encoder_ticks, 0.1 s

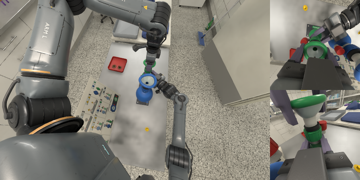R joints 38 -11 -36 53 -52 3 9, 515 273 923, 5 99 -14, 100 -6 0, 38. L joints 122 39 -129 99 -69 21 95, 515 276 1010, 0 0 -100, -77 -63 0, 70. Torso joints 399. Base. Head 49 67. Camera 198 44 1508, 25 29 -92, 76 -65 0
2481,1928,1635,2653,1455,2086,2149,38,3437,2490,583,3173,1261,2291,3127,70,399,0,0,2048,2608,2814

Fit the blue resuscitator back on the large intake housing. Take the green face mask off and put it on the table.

2482,1927,1635,2650,1457,2085,2149,0,3440,2489,579,3173,1264,2293,3077,60,399,0,0,2048,2607,2814
